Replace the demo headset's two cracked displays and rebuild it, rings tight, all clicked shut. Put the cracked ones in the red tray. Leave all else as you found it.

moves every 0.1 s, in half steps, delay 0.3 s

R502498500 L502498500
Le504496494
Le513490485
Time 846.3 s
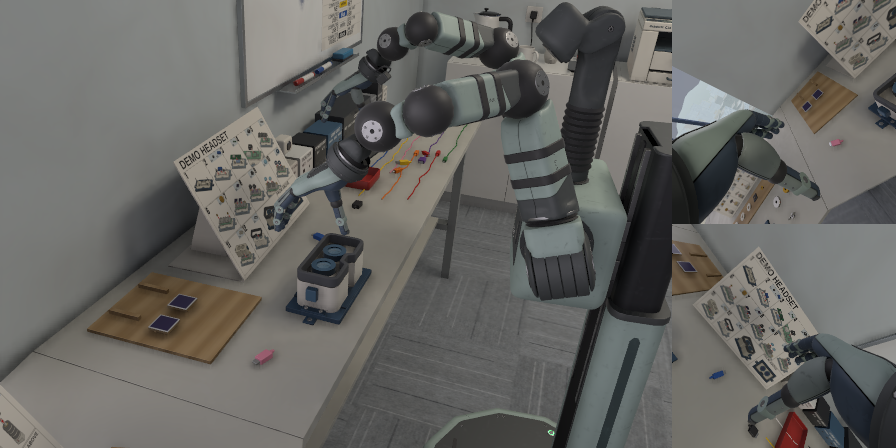C528 R506610588500600501403499525081t513490603i518589604m503590605r489590602e593570602 L492613461501600500597499475080t513510603i518411604m503411605r489410602e572562486

Le521488477
L504500498e521488477
Le511494485
hold
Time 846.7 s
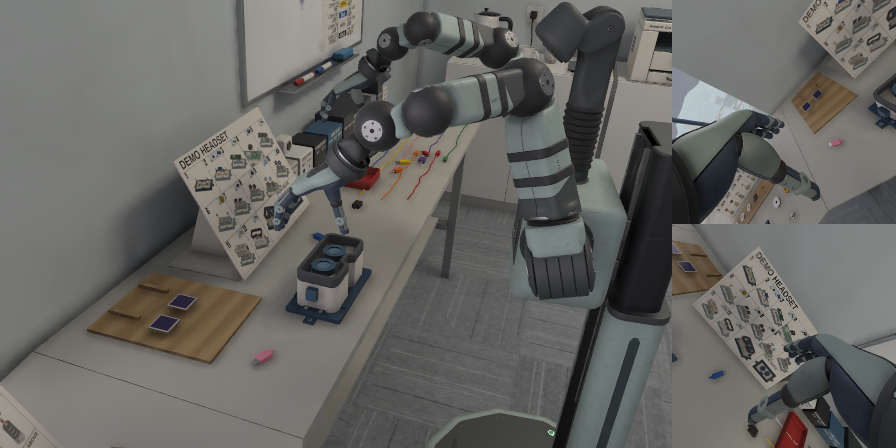C528 R506610588500600501403500525081t513490603i518589604m503590605r489590602e593570602 L492613461501600500597499475080t513510603i518411604m503411605r489410602e573561484

hold
hold
hold
B501501499
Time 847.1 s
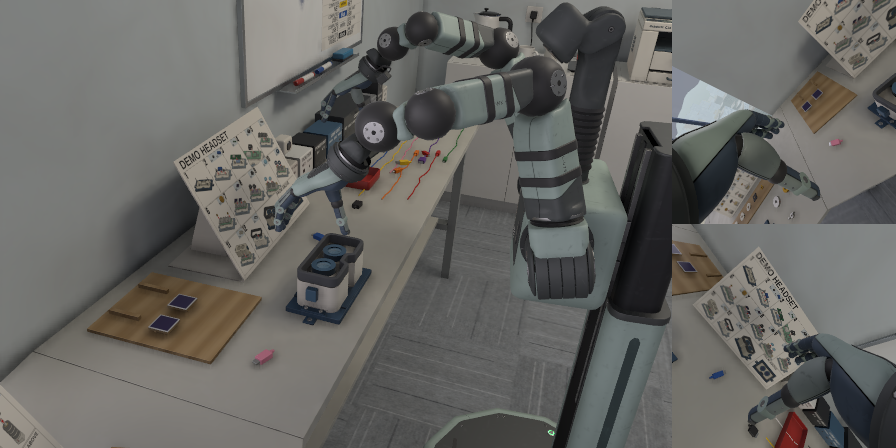C528 R506610588500600501403500525081t513490603i518589604m503590605r489590602e593570602 L492613461501600500597499475080t513510603i518411604m503411605r489410602e577560481

B505509491
R502500498 B512522478
B519534466
R493500488 B523539460
B522537463
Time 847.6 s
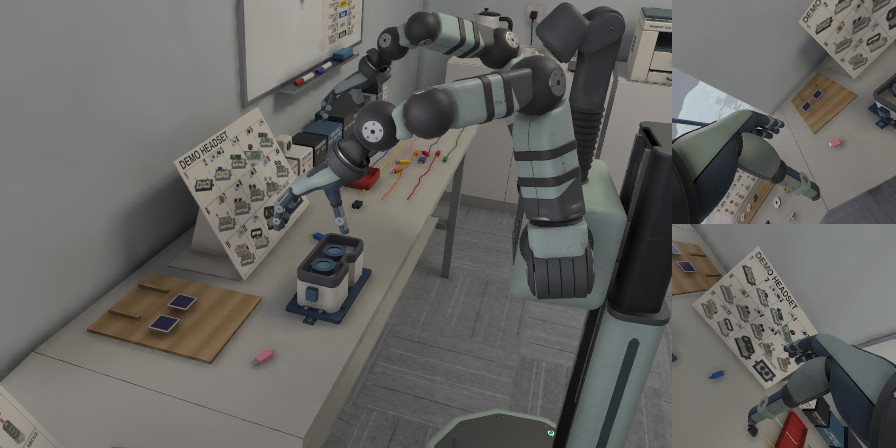C528 R506610588499600500403499526081t513490603i518589604m503590605r489590602e593570601 L491612462500600500597500475080t513510603i518411604m503411605r489410602e575560480

B516528473
B507513487
hold
hold
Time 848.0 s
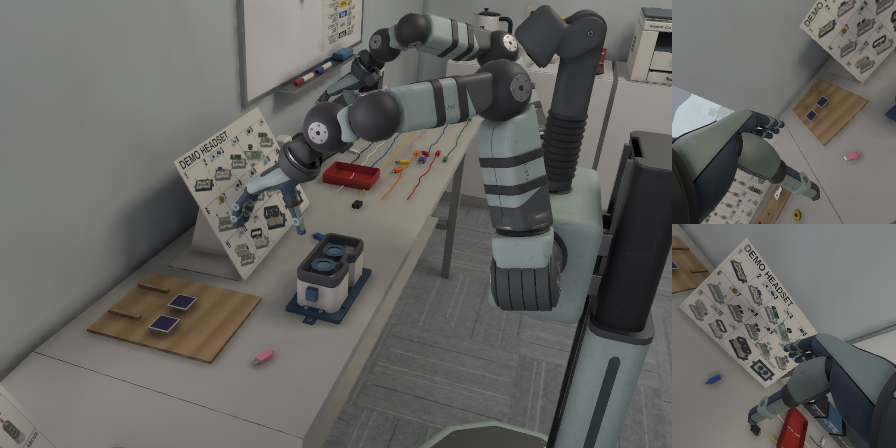C528 R502610587500600501406500534081t513490603i518589604m503590605r489590602e590570592 L475613463501600500594499466080t513510603i518411604m503411605r489410602e560560473

hold
hold
hold
hold
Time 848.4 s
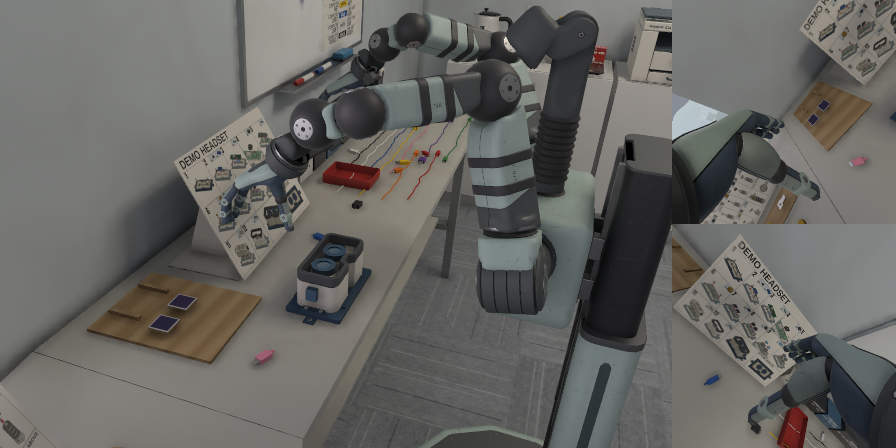C528 R502610588500600501407499538081t513490603i518589604m503590605r489590602e590570590 L471612464501600500593499462080t513510603i518411604m503411605r489410602e557560473

hold
hold
hold
hold
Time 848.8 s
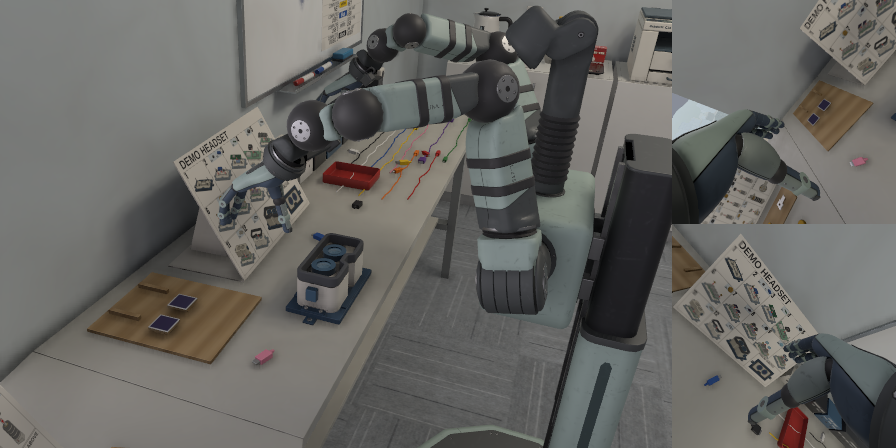C528 R501610587500600501407500538081t513490603i518589604m503590605r489590602e589570590 L470613464501600500593499462080t513510603i518411604m503411605r489410602e557560472

R500516490 L504516499
R502534477 L509536502
R502558465 L514560508
R499576453 L516580509
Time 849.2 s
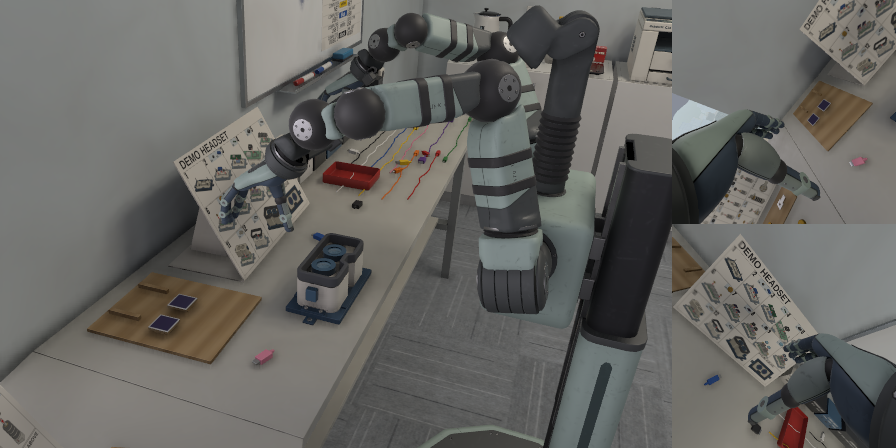C528 R501610588500600501407500538081t513490603i518589604m503590605r489590602e589570590 L470613464501600500593499462080t513510603i518411604m503411605r489410602e557560472

R498588443 L516594511e489512527
R499588437 L518598511e487510519
R499586429 L520592509498498500500e486508511
R498582425 L518584509e484504501
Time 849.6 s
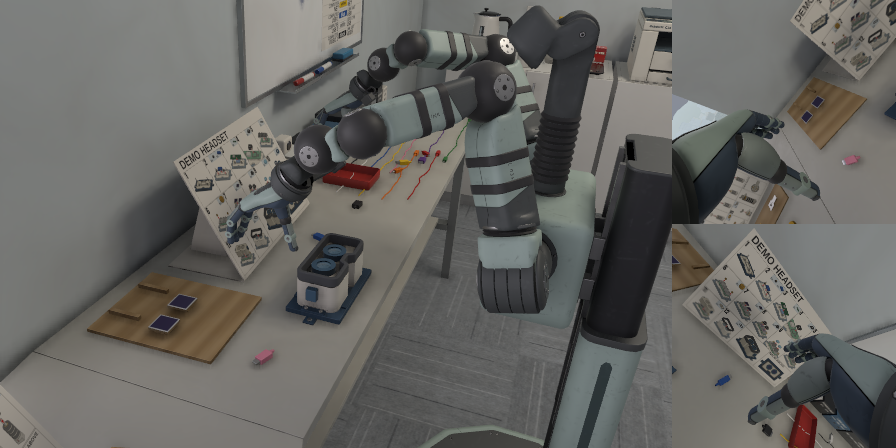C528 R501621581500600501407500538081t513490603i518589604m503590605r489590602e588573592 L472624466500600500593500462080t513510603i518411604m503411605r489410602e556561477

R497576419 L516570507
R496566411 L511556506
R496548401 L509538504
R497532397e444504431 L507524503
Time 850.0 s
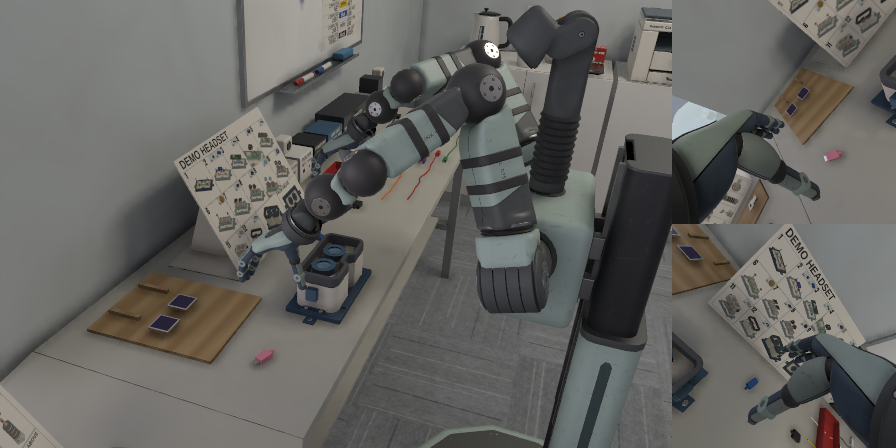C528 R500640567500600501407499538081t513490603i518589604m503590605r489590602e579575590 L476644468500600500593500464080t513510603i518411604m503411605r489410602e553563479

R497516399e452504428
R497508407500498498500
R498510423
R499516441
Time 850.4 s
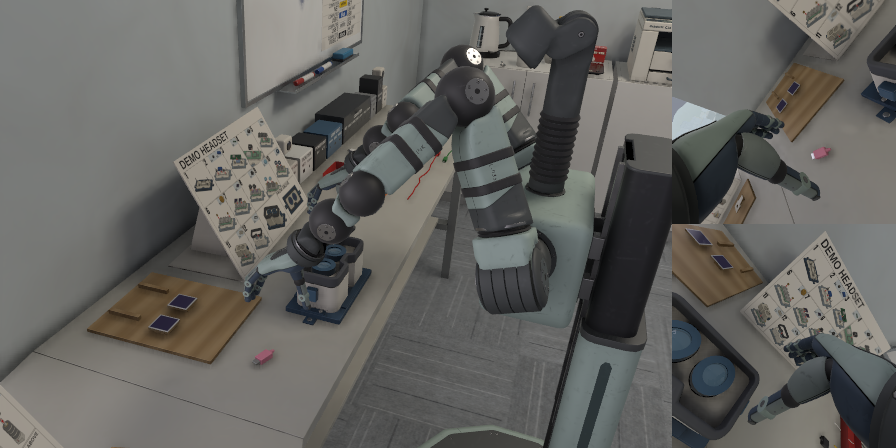C528 R499651546500600501407499537081t513490603i518589604m503590605r489590602e567576578 L477653469500600500593500464080t513510603i518411604m503411605r489410602e550564480

R500520465 L502500502
R499518486
R502510498
hold
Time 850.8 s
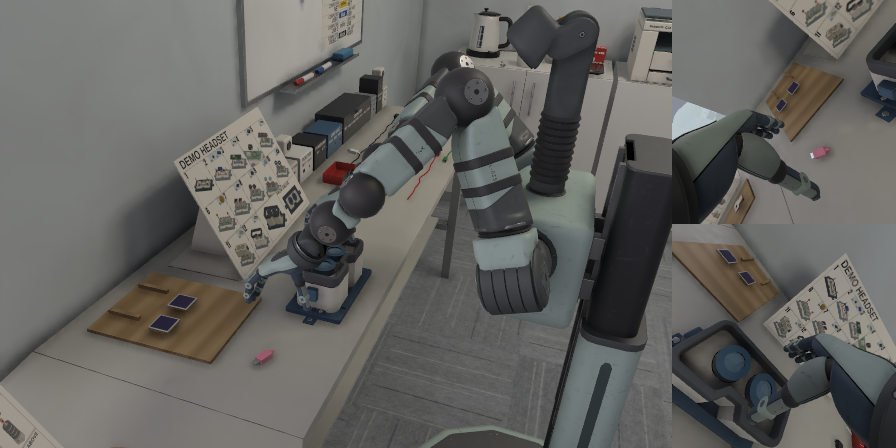C528 R498654529501600501407500537081t513490603i518589604m503590605r489590602e561577564 L477654469500600500593500464080t513510603i518411604m503411605r489410602e550565481

hold
hold
hold
hold
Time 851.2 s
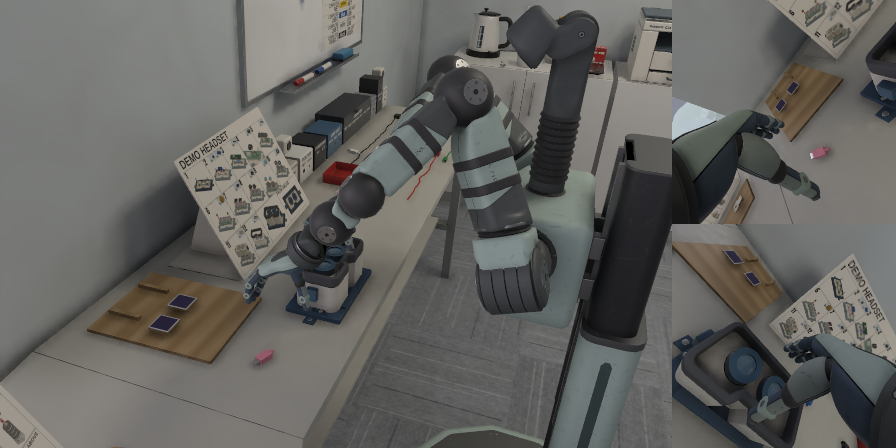C528 R498657527501600500407500537081t513490603i518589604m503590605r489590602e559578562 L477654470500600500593500464080t513510603i518411604m503411605r489410602e550565481

hold
R504498501
L504496501
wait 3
R500510500498500502500
R500522500
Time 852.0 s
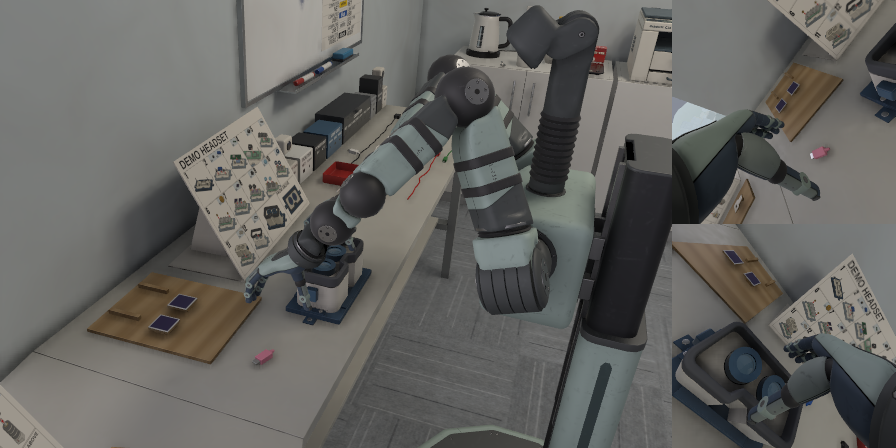C528 R498657527500600500407500536081t513490603i518589604m503590605r489590602e560578562 L478653470500600500593500464080t513510603i518411604m503411605r489410602e550565481

R502528502
R502526502
R502522500
R502516500t500502501i500498501m500498500r500498500
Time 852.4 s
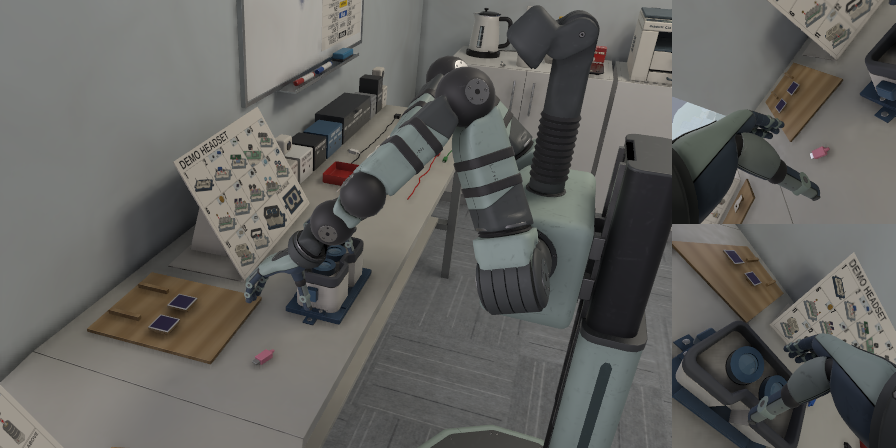C528 R498659527500600500407500536081t513490603i518589604m503590605r489590602e559579563 L478653470500600500593500464080t513510603i518411604m503411605r489410602e550565481

R502510500t500505501i500495501m500495500r500495500
R502506502t500504501m500495500r500495500
Rt500505500i500495500m500495500r500495500
Rt500501500i500499500m500495500r500495500
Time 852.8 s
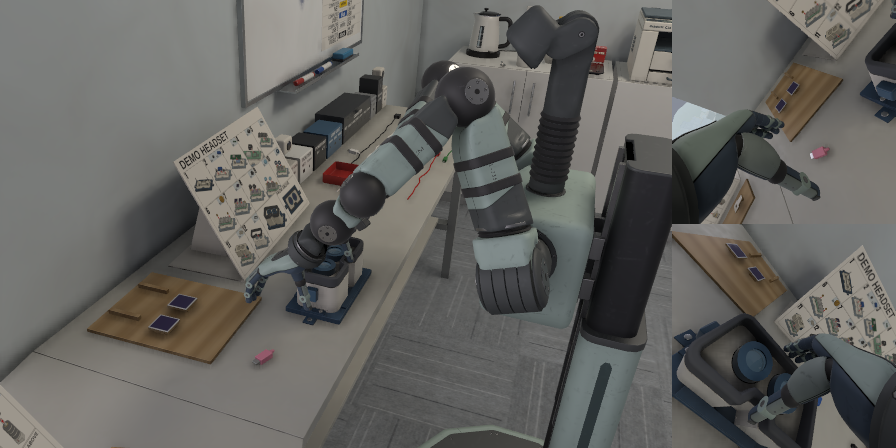C528 R498664527499600500407500536081t513490603i518589604m503589605r489589602e557581562 L478653470500600500593500464080t513510603i518411604m503411605r489410602e550565481

Rm500495500r500495500
Rt500506501i500496501m500499500r500499500
Rt500517502i500491501m500498500r500499500 L502498500
R504498499500500502500t500526501i500487501m500495500r500497500
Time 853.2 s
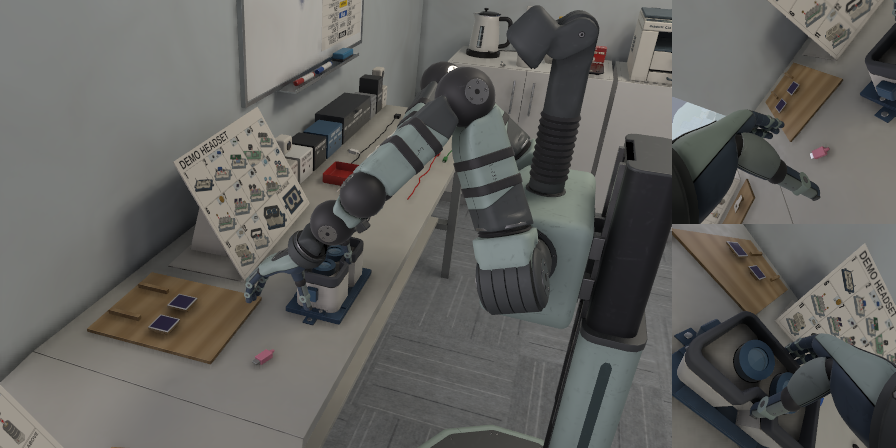C528 R498665527499600500407500536077t513493604i518584605m503583605r490583602e556581562 L478653470500600500593500464080t513510603i518411604m503411605r489410602e550565481

R504496499503500506500t500527501i499486501m500493500r500496501
R504494499503500508500i499485501m500492500r500495501
R506492499504500509500
R506488499504500511500r500496500
R508486499505500513500t501526500
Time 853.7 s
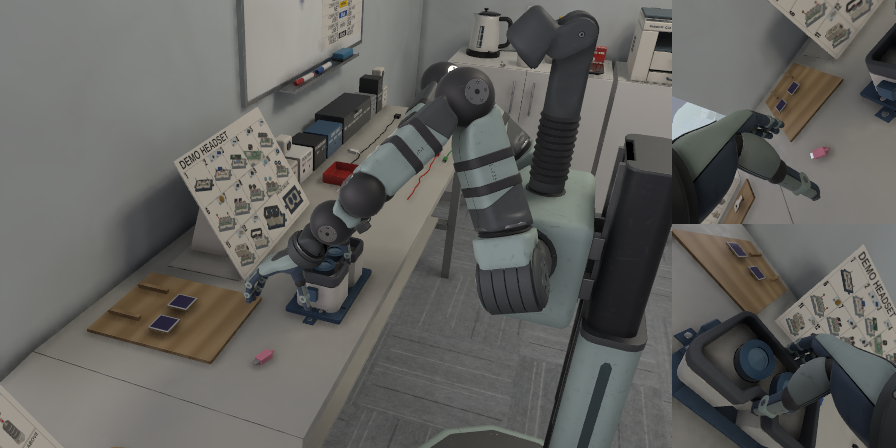C528 R498665527498600500407498536073t513497604i518582605m503583605r489583602e556581562 L477653469500600500593500464080t513510603i518411604m503411605r489410602e550565481

R508482499504500511500
R504486499501500504500
R498486502499500496500
R496484503496500491500
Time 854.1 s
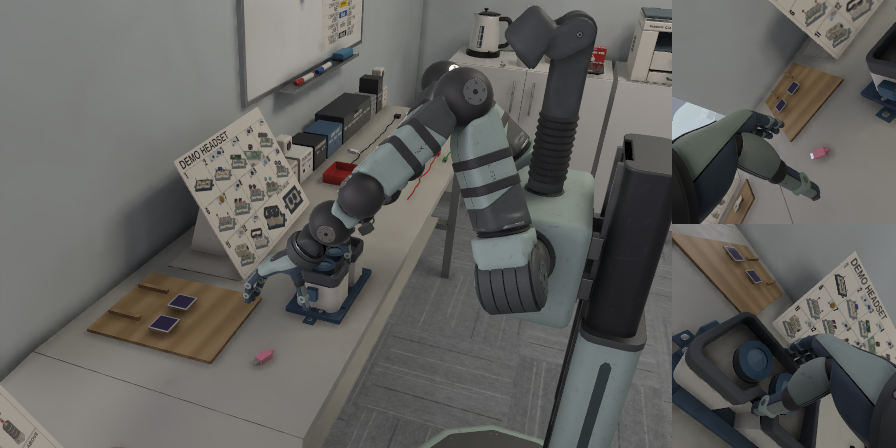C528 R498663527493600502407492536073t513496604i517582605m503582605r489582602e557580560 L477654469500600500593500464080t513510603i518411604m503411605r489410602e550564481

R496482503495500487500
R498486502496500491500t499526500r501495501
R502492500
hold
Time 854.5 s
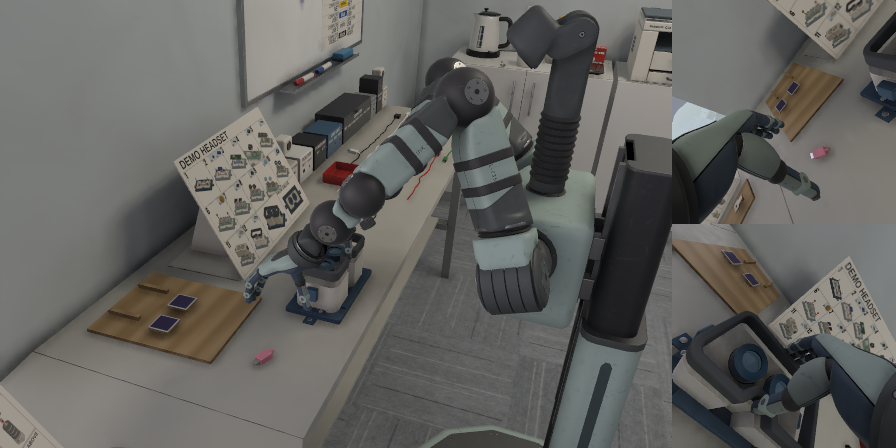C528 R498661527495600502407494536073t514497604i517582605m503582605r489582602e558578561 L477654469500600500593500464080t513510603i518411604m503411605r489410602e550565481

hold
R506490511500498500500t498525500i500486501r500496500 L501500518e504500499
R513480526t498523500m500493500 L501502540e513498502
R526484554500498502500t498521501i501487501m500494500e525494556 L504502566e521496504
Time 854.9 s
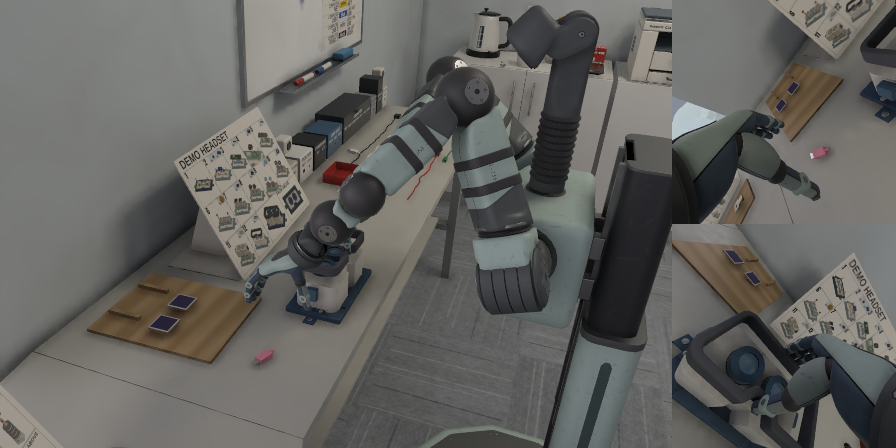C528 R498659527499600500407499536073t513497604i517582605m503582605r490582602e559578562 L478653469500600500593500464080t513510603i518411604m503411605r489410602e550565481

R535494579t499521501i500488501e531498578 L506502588e525496505
R540500596t500520501i500489501e541502590 L511504602e525496505
R541500602 L515504605498500502500e521498506
R543500600t500520501m500495500 L525504601e521496504
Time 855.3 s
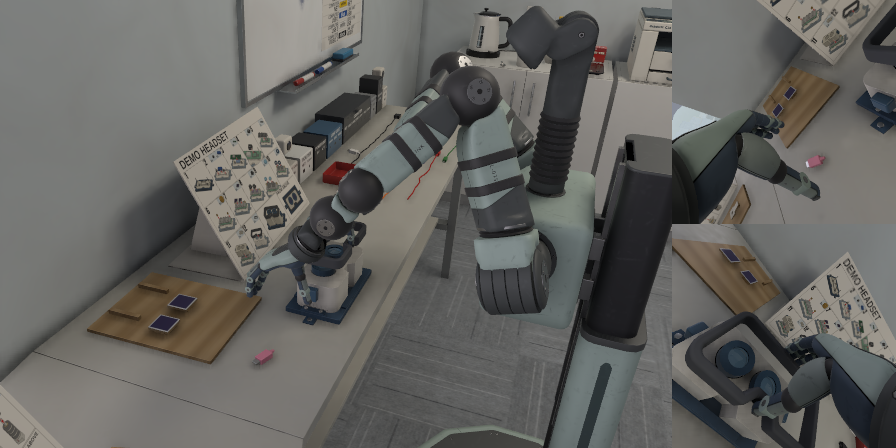C528 R499656531499600500406499535073t512496604i517582605m503582605r489582602e562577568 L477654475501600500593499464080t513510603i518411604m503411605r489410602e553564481

R545500599500500498500 L536504597e518496501
R543500598t500519501i500490501 L548506593e516496497
R543500598 L553506588e512498498
R543500598 L555508577e508498499
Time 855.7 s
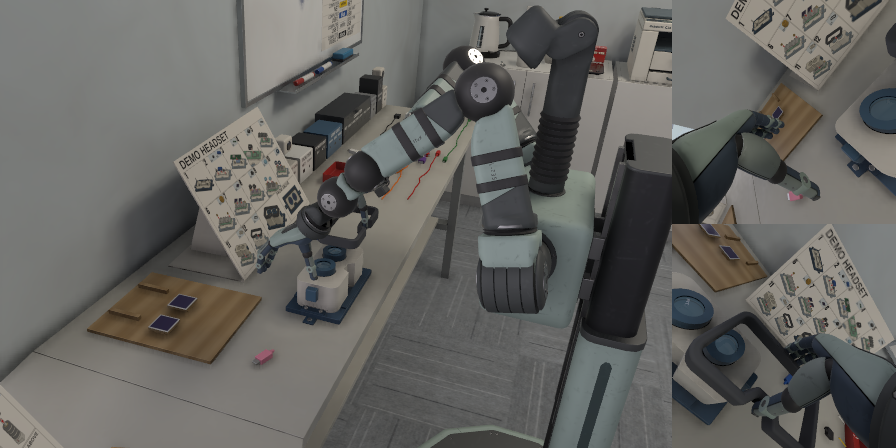C528 R508657554498600500406498535073t512496604i518582605m503582605r489582602e573578588 L480656499500600499593500464080t513510603i518411604m503411605r489410602e558563482

R541502600 L555510567500502502500e502500502
R541500598 L546514552e495502505
R541502598 L536518538e487506508
R538510595 L520520521502500500500e481506508
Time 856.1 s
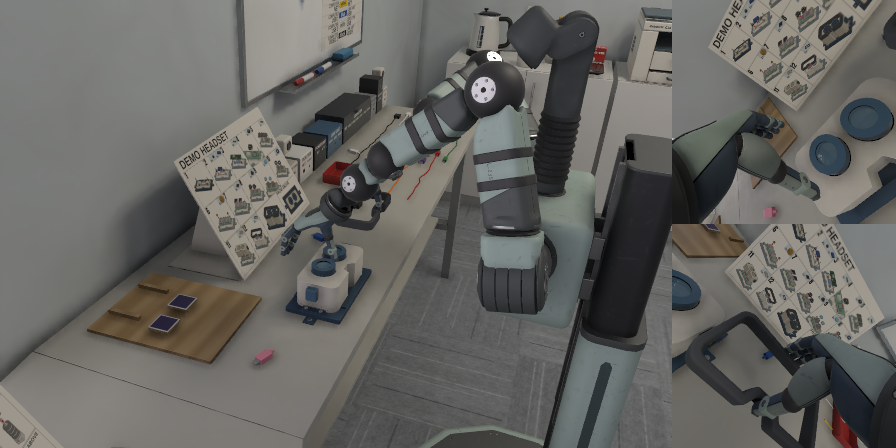C528 R517657576499600500406499535073t512496604i518582605m503582605r489582602e590584605 L491657518501600500593499464080t513510603i518411604m503411605r489410602e562562482

R535522587 L508518509e479506506
R526544562 Le486504503
R517564538
R509574517
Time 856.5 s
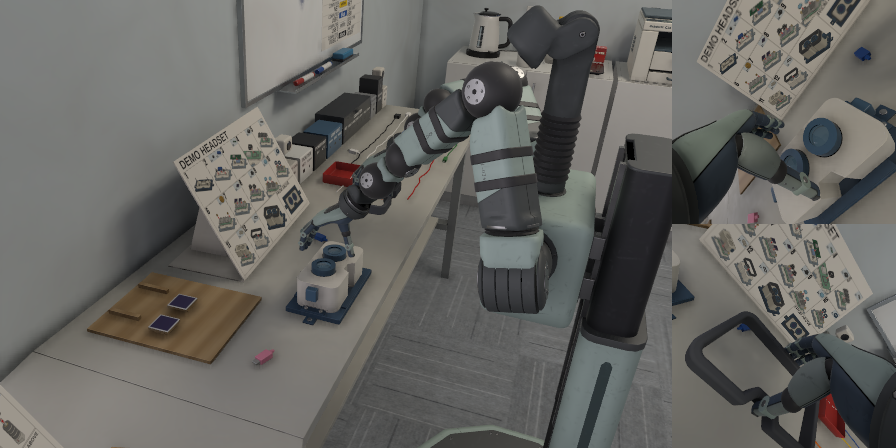C528 R525658595499600500406499535073t512496604i518582605m503582605r489582602e608597617 L498660527500600500593500463080t513510603i518411604m503411605r489410602e560563483

R505574503 L501500496
R502562498 L502500498
R499546496
R500530498
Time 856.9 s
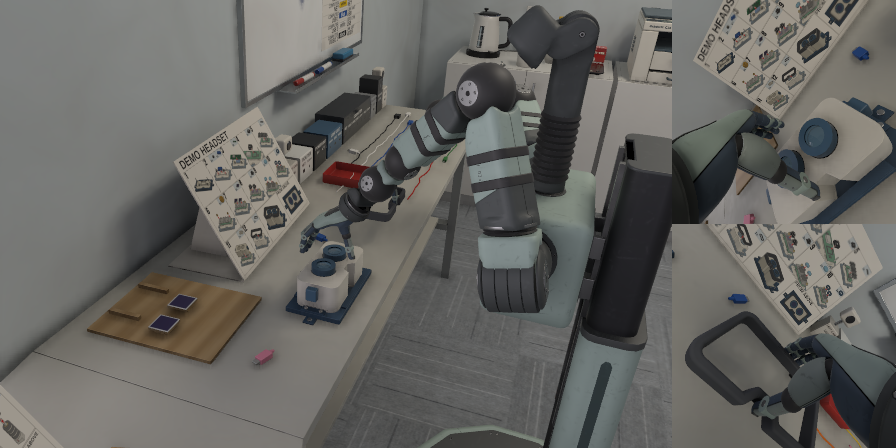C528 R530671607500600501406500535073t512496604i518582605m503582605r489582602e615608622 L498662528500600500593500463080t513510603i518411604m503411605r489410602e558563483

R502520498498500502500t500514501i500492501m500496500r500497501
R502510498t500505501i500497501m500499500r500499500
R501504496t500499500i500501500m500501500r500501500
hold
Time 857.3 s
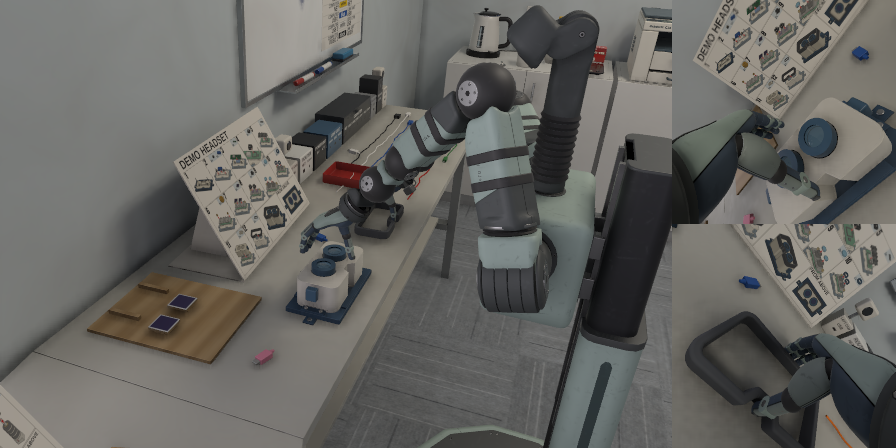C528 R530682608500600501406500535073t512496604i518582605m503582605r489582602e613611623 L498662528500600500593500463080t513510603i518411604m503411605r489410602e558563483

R502500498i500501500m500501500r500501500
Rt500500501m500501500r500501500
Rt500498500i500503500m500503500r500503500
Rt500495499i500505499m500506500r500506500
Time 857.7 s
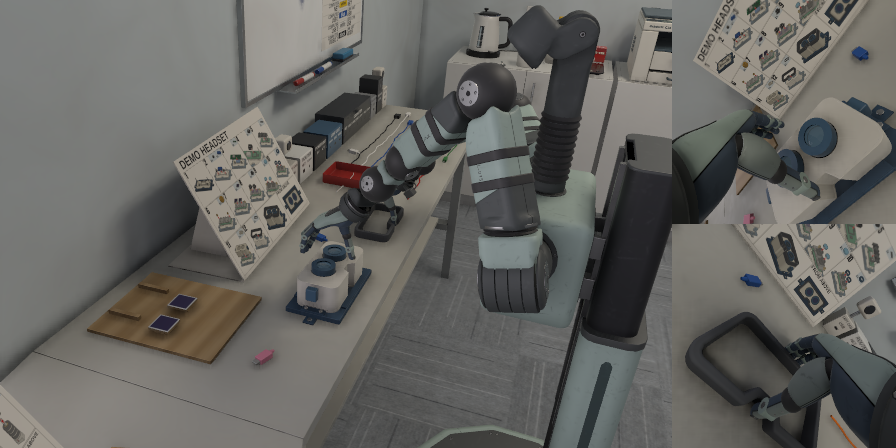C528 R530683607499600500406499535077t512494604i518583605m503584605r489584602e614613623 L498662528500600500593500463080t513510603i518411604m503411605r489410602e558563483

Rt501495498
Rt501497499
Rt500499500i500501500
R501496496t500501500 L501498496
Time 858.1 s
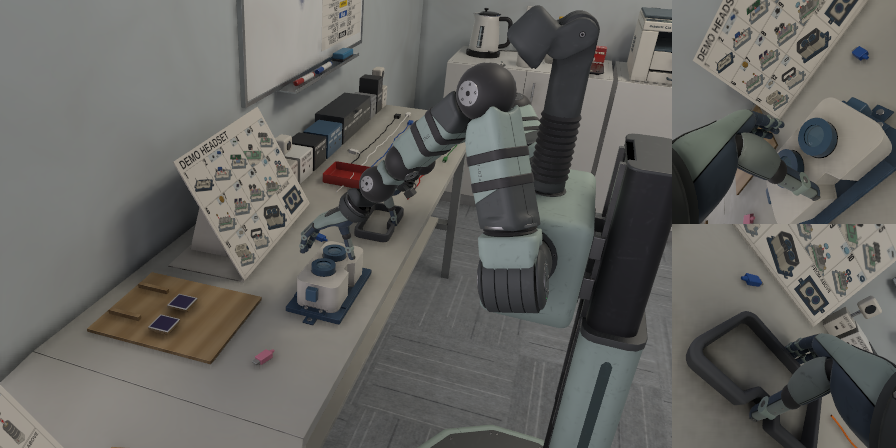C528 R530683607499600500406499535081t512491604i518587605m503587605r489587602e614613623 L498662528500600500593500463080t513510603i518411604m503411605r489410602e558563483

R499496494 L499498494
hold
hold
L502500498
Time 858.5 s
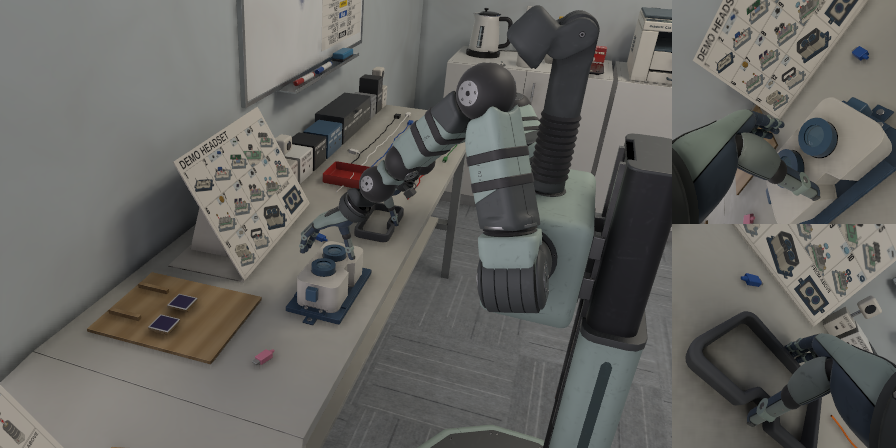C528 R530683607499600500406499535081t513488603i518590604m503590605r489590602e614613623 L498662528500600500593500463080t513510603i518411604m503411605r489410602e559563483

Rt500500501
R502490498 L502506500e488504500
R502474498 L502518500e469506500
R502454498 L500526500502498498500e457510498
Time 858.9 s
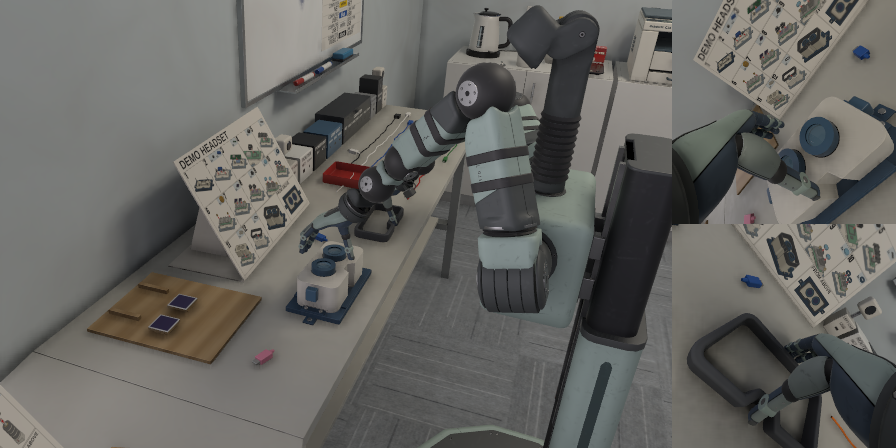C528 R530683607499600500406499535081t513489603i518589604m503590605r489590602e613612623 L498662527500600500593500463080t513510603i518411604m503411605r489410602e558563483

R502432498 L500530502e453512499
R501420496 L500526500e459514499
R499414494 L502518500e467510500
R494420479 L502512498t500497501i500503501m500503500r500504500e476508500
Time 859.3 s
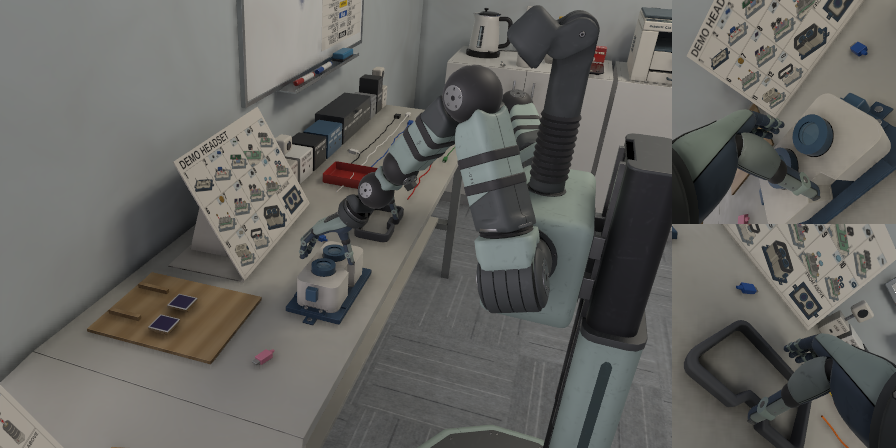C528 R530678607499600500406499535081t513490603i518589604m503590605r489590602e614611622 L498666528501600500593499464080t513510603i518411604m503411605r489410602e553564482

R488430456 L502508498t500496501i500505501m500505500r500505500e479506498
R480450435 Lt500495501m500505500r500505500
R476470423 Lt500495500i500504500m500505500r500505500
R478486427500502498500 L502500498t500499500i500499500m500505500r500505500
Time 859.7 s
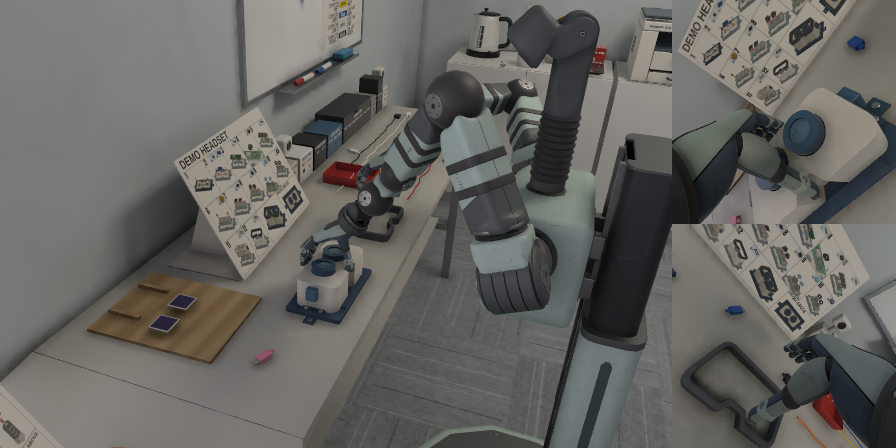C528 R529660604499600500406499535081t513489603i518589604m503590605r489590602e615603620 L498671528501600500593499464080t513509604i518413605m503412605r490412602e546567482

R482492438 Li500499500m500501500r500505500
R485494454 Lt500487502i500508501m500503500r500502500
R492496467 Lt500472502i499516502m500506501r500503501
R496496480 L504498497t501463499i499519501m500510500r500505501
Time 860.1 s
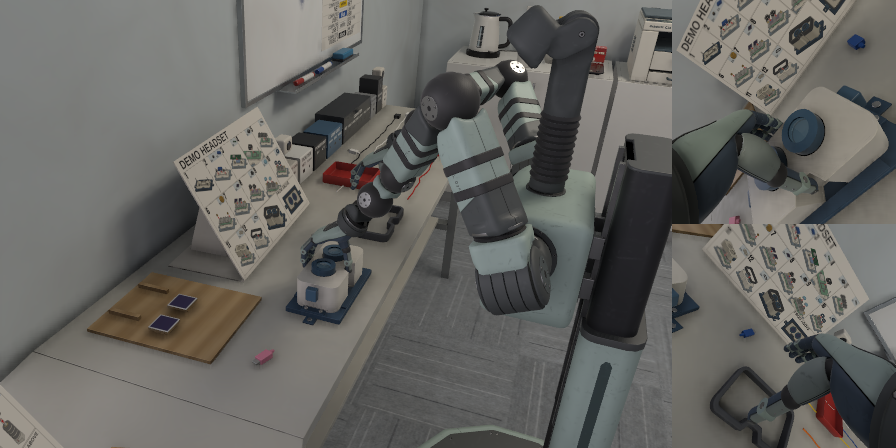C528 R524654589499600500407499536081t513489603i518589604m503590605r489590602e605591614 L498671528501600501593499465078t513506604i518415605m503417605r490417602e545567482

R498496490e492504499 L506498497t501465499r500506501e488502492
L506496497i500520502m500511500e483502487
L506492497e485500484
L506490497e489498486
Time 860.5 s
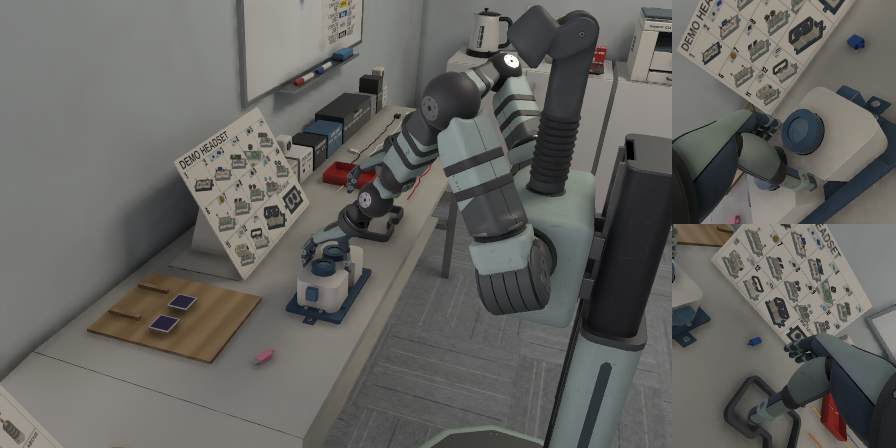C528 R522653584499600500407499536081t513489603i518589604m503590605r489590602e599586610 L498671528501600500593499464073t513502605i517417605m503417605r489417602e545567482

L506488497e489498486
L506484497e493496485
L504488497e496498491
L500490498e499498494
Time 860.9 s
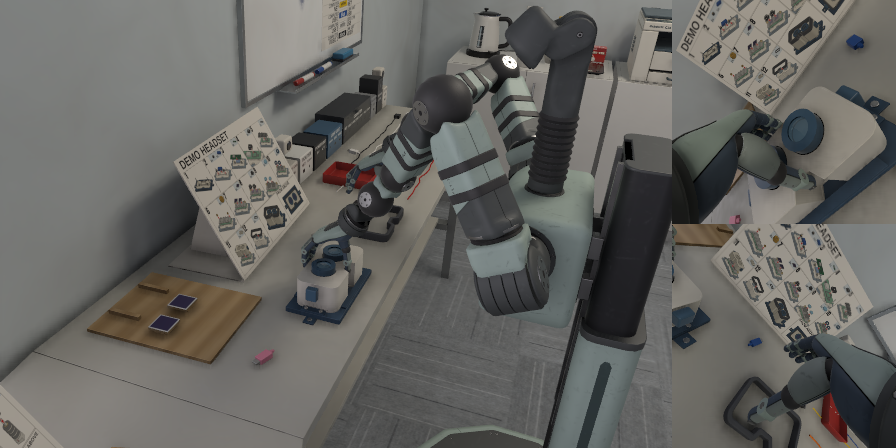C528 R522653584499600500407500536081t513489603i518589604m503590605r489590602e599587610 L499671528502600500593499464073t513502605i518417605m503417605r489416602e542567479

L496488499e501496494
L496484499
L498484498
L500488498
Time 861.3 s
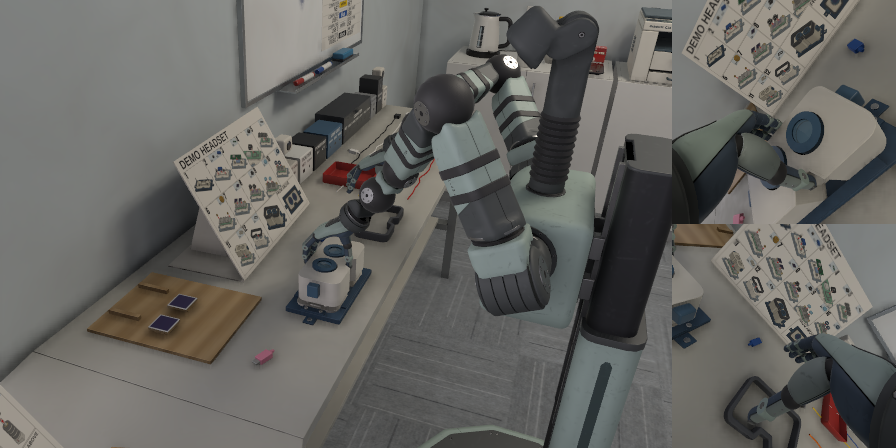C528 R522653584499600500407499536081t513489603i518589604m503590605r489590602e599587610 L499668528501600500593499464073t513502605i518417605m503417605r489417602e542567477

L500492498
hold
Lt499467498i499521501
hold
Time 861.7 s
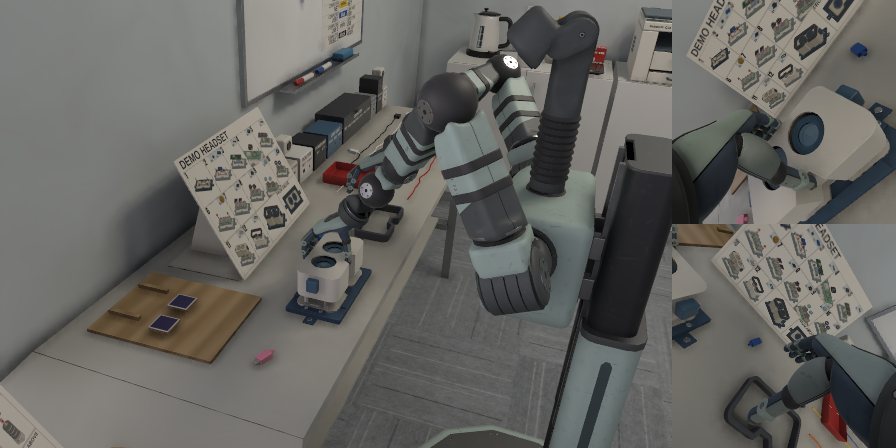C528 R522653583499600500407499536081t513489603i518589604m503590605r489590602e599587610 L498666528501600500593499464073t514502605i518417605m503417605r489417602e542566475

hold
hold
hold
hold
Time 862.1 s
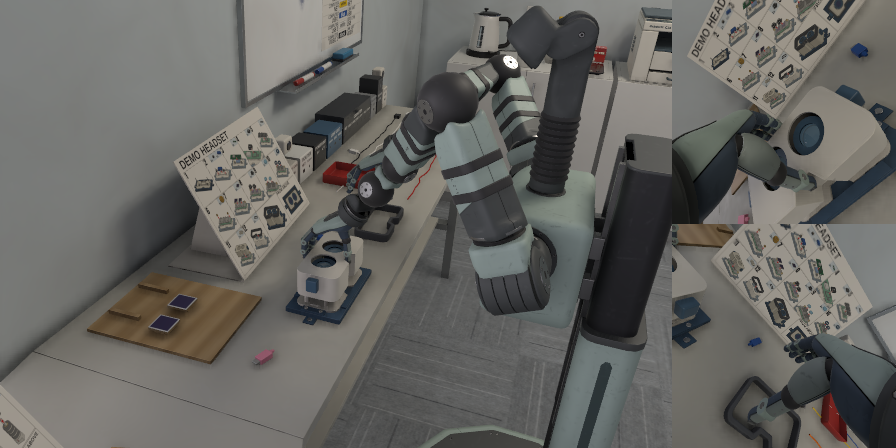C528 R522653584499600500407499536081t513489603i518589604m503590605r489590602e599587610 L498666528501600500593499465072t513503605i517418605m503417605r489417602e543565475

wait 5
L502482498t499469500i500518502m500510500r501505501
R501500496t500506501i500496501m500498500r500497500 L504462497t499473500i500516502m500509500
R497500482t500510501i500493501m500494500r500494500 L506446497498502500500t499476501i500514502m501508500r501504501
R489502463500496500500i500493501r500494500 L503438495t499478501i500513502m501507500
R477504441502494500500i500494500m500494500r500494500 L486438480t499480501i500512501r500503500e499488449
R467506423502492500500m500494500r500495500 L467444463t500480501i500511501m500506500r500502500e482492436
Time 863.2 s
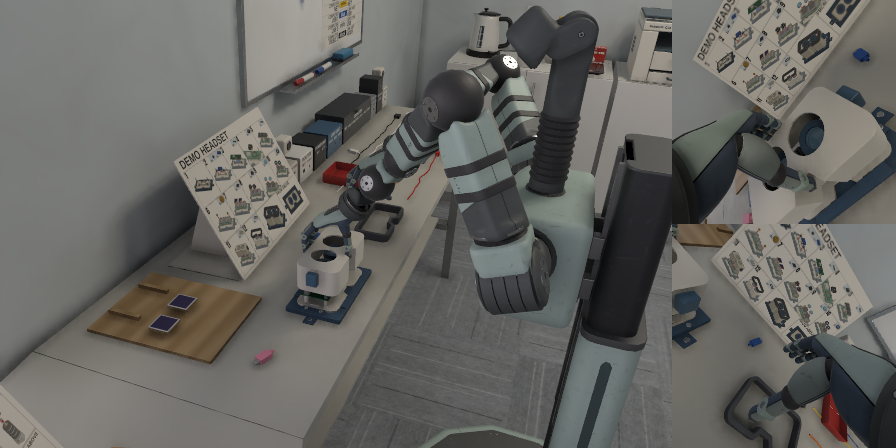C528 R522653583499600500407499536081t513493604i518586605m503589605r489588602e599587610 L498661528501600500593499464073t512503605i517417605m503417605r490417602e544564473

R460508408500492500500t500505500i500498500m500498500 L458466451t500481501i500510501e480498445
R462510403500490500500t500500501m500498500 L460486450t500482501r500503500e482502459
R464510403500490502500t500499500 L463496454500500502500
R464510403500490502500 L463498456t501483501
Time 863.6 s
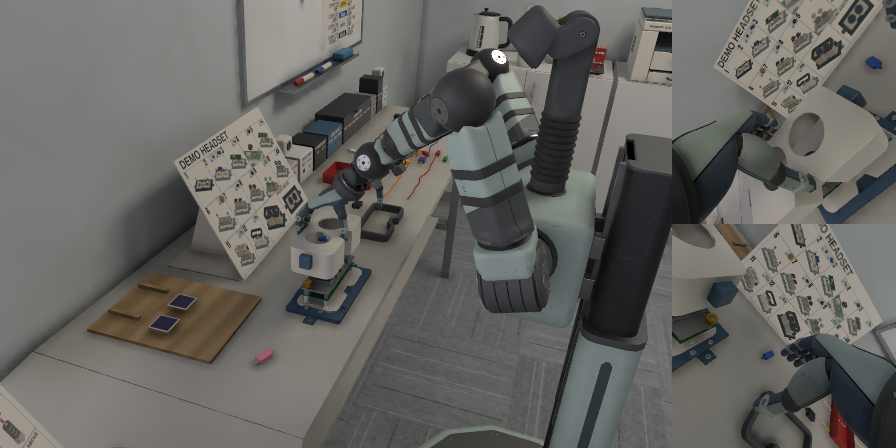C528 R516655570500600500405499532068t513499604i518579605m503581605r489580602e589582603 L494649523501600500593499463073t512503605i518417605m504417605r490417602e545561463

R462510405500490500500 L465498454m500505500r500504501
R465508411500492500500e441504436 L467498451
R470508426498494500500 L469498451i500509501
R477512441498494502500 L468498449
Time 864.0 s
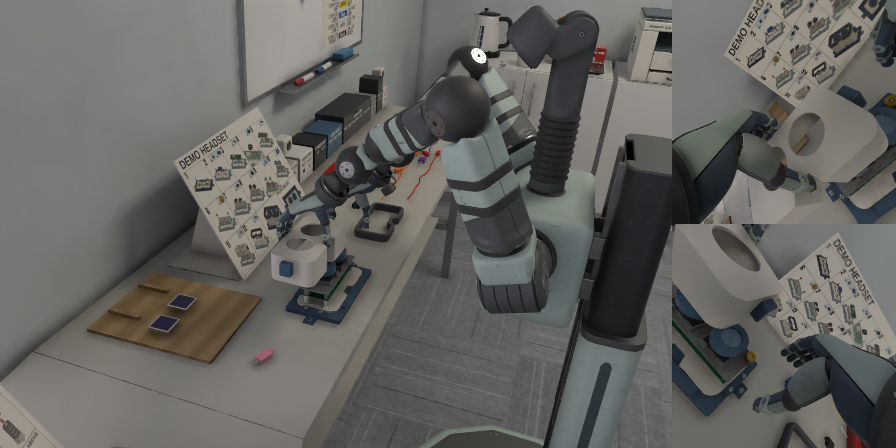C528 R509657552499600500403499526067t513500604i517579605m503580605r489580602e574578589 L487649514501600500593499464073t512504604i518418605m504417605r490417602e542562454

R487522464500496502500 L463498434t500483502r500502500
R497532482 L457498412
R499530494500498500500 L460498396
R502522498 L469498398498500500500
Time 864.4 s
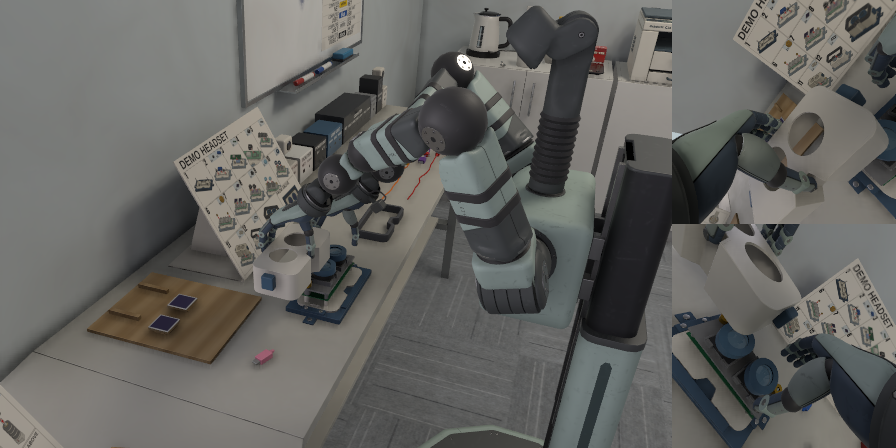C528 R501660534499600500402499520067t513499604i518579605m503580605r489580602e564579577 L478649502500600500593500463073t513504604i518418605m504417605r490417602e539563446

R504512501 L484500438e516498479
L496500478e525476538
Le531468569
R503498504 L505498505e528472576
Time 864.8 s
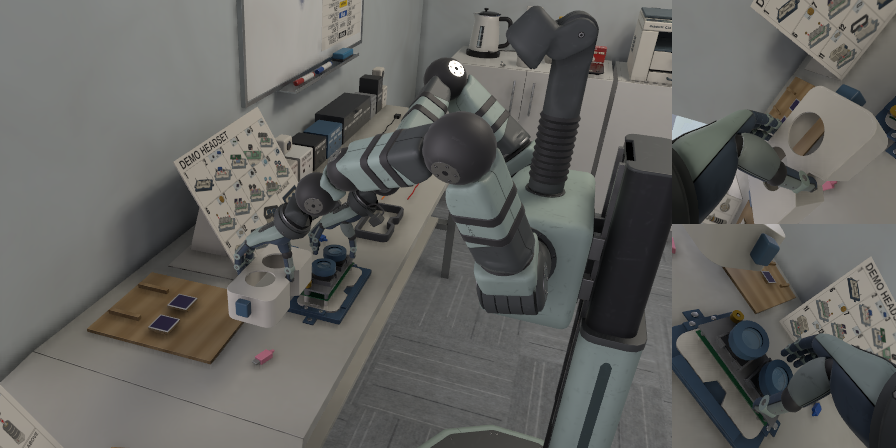C528 R501666533499600500402499519067t513499604i517579605m503580605r489580602e560582574 L470649481500600500593499464074t513504605i518417605m504417605r490417602e539566430

Le524478577
L502500498e521486580
Le518494584
L502500502e514500585
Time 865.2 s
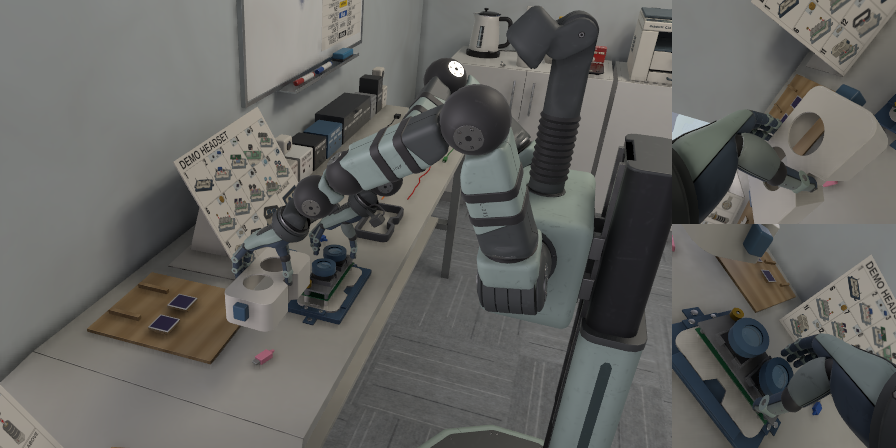C528 R501666533499600500402499519067t513499604i517579605m503580605r489580602e560582574 L470649480500600499593500463074t513504605i518417605m504417605r490417602e546561441

L502500502502498500500e507506584
Le503512583
Rt500503500i500499500m500498500r500498500 L502498498e500516577
R502502500t500506500i500495500m500495500r500494500 L500498480e493512538
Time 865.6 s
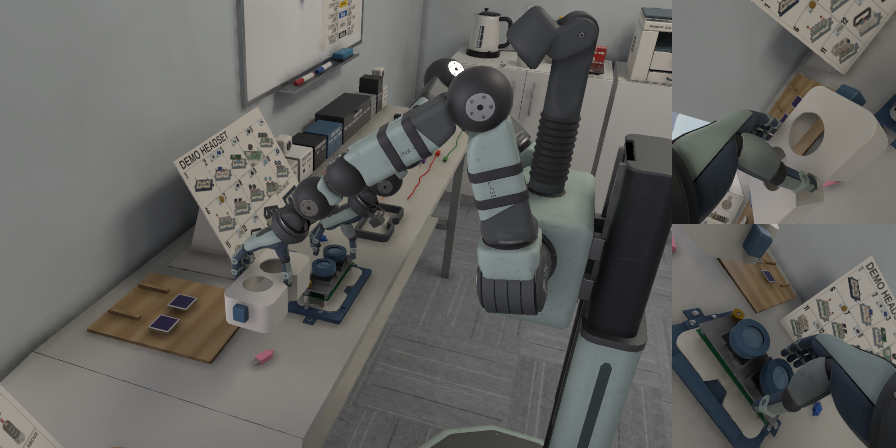C528 R501666533499600500402499519067t513499604i517579605m503580605r489580602e559582574 L470649480500600499593500463074t513504605i518417605m504417605r490417602e550559458

Rt500506500m500495500 L498498456
R502502498t500506500i500495500m500495500r500494500 L497500442
Rt500506500i500495500m500495500r500494500 L497500440
Rt500505500i500495500m500495500r500495500 L499500439
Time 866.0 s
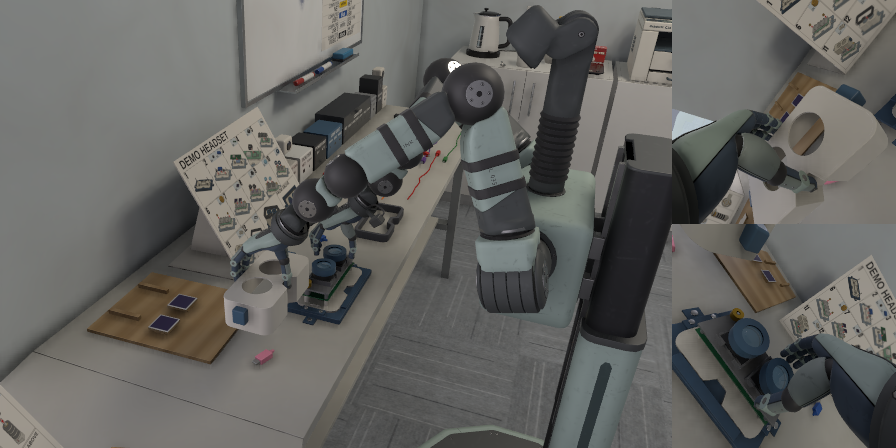C528 R501666533499600500402499519060t513503604i517576605m503577605r489576602e559582574 L470649477500600499593500464074t513504605i518417605m504417605r490417602e551561472

Rt500505500i500495500m500495500r500495500 L503498438e485500474
Rt500505500i500495500m500495500r500495500 L505498438e482506493
R502498502t500499500i500495500m500500501r500495500 L505500440e476510502
Ri500495500m500501500r500495500 L507502440e472512503
